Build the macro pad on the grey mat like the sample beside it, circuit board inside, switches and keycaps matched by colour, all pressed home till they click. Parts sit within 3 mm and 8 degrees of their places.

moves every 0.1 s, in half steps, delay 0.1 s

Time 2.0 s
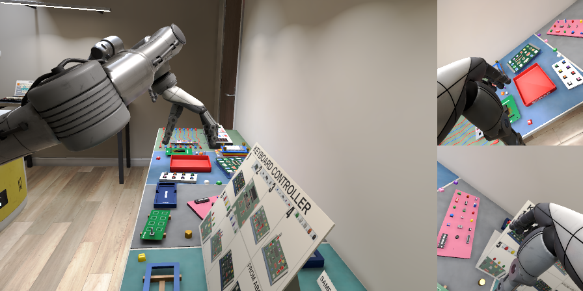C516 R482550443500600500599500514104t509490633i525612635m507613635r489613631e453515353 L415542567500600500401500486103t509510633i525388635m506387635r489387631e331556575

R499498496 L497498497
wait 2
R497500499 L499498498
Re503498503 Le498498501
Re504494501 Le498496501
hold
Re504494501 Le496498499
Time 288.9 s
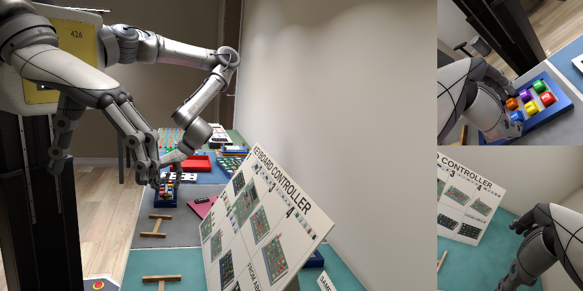C516 R466531338505600500599495487104t509490633i525612635m507613635r489613631e356466320 L458607490499600500599501515045t513481634i526419635m507419635r489457572e503501554

L501520502499500503500m500499501
hold
Li500499501
Lt500502501i500496501m500496501
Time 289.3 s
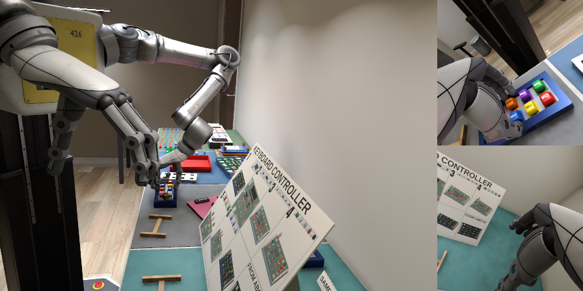C516 R466532338505600500599495487104t509490633i525612635m507613635r489613631e356466320 L458607490500600500599500515045t514480634i526419635m507419635r489457572e503501553

L501510502t499506501i499491500m500492501
L500498500t498511501i499486500m500487501
L498476501t497518500i499482499m500483500
L498452501t497519499i500489500m500482499
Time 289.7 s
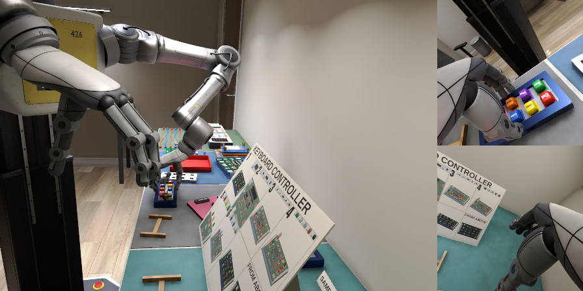C516 R466532338505600500599495487104t509490633i525612635m507613635r489613631e356466320 L459607490499600500599501515062t512487635i525408635m507409636r489457572e503500554

L497438497t498511499i501493500m500491499
L497434492499500503500t499507500i501494501m500494500
L498422488499500504500t499506500i500493500m500495500
L501412485499500504500i500495500
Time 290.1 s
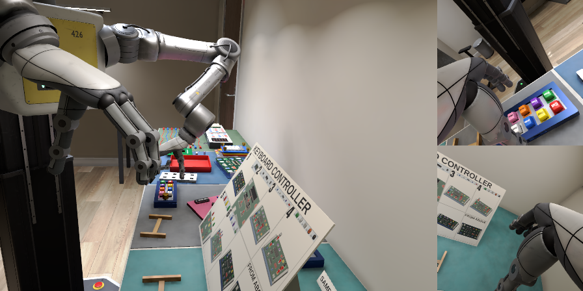C516 R466531338505600500599495487104t509490633i525612635m507613635r489613631e356466320 L459592488497600499599503515093t510504634i526394636m507394635r489457572e502491557

L502418487501500504500e499448498
L501438491501500504500t500501500i500499500e499462498
L498466494e501478497
L497488499
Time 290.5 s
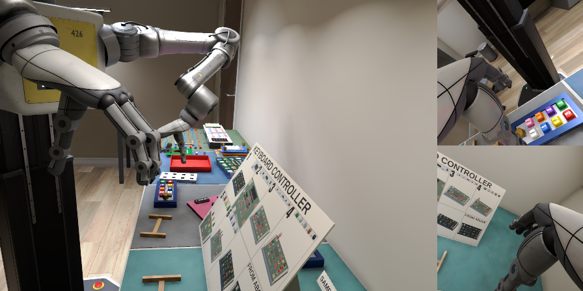C516 R466531338505600500599495487104t509490633i525612635m507613635r489613631e356466320 L459579486496600499599504515098t509506634i526391635m507392635r489457572e502483558

hold
hold
hold
hold
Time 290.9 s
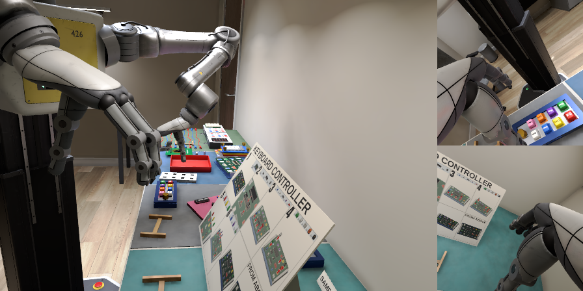C516 R466531338505600500599495487104t509490633i525612635m507613635r489613631e356466320 L459579486495600500599505515099t509507634i526391635m507392635r489457572e502482558

hold
hold
hold
hold
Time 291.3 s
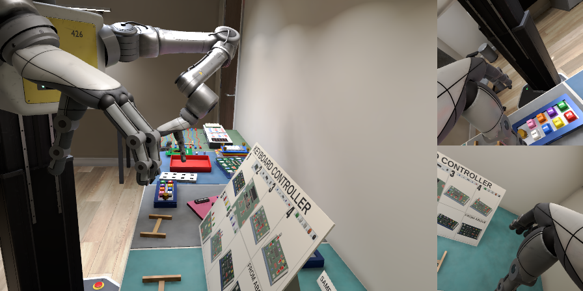C516 R466531338505600500599495487104t509490633i525612635m507613635r489613631e356466320 L459579486495600500599505515099t509507634i526391635m507392635r489457572e502482558

hold
hold
hold
hold
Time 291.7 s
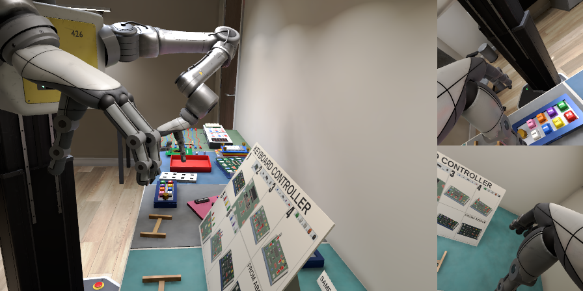C516 R466531338505600500599495487104t509490633i525612635m507613635r489613631e356466320 L459579486495600500599505515099t509507634i526391635m507392635r489457572e502482558

done
